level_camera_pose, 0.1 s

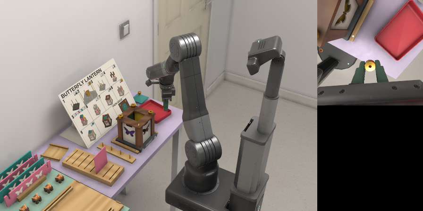R 44 1253 1703, 0 100 0, -7 0 100, 22. Base. Camera 1378, 0 59 81, 100 -1 0
R511813676500600500493500600022 B500500500

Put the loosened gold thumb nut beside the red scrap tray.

R511827676500600500535500594000
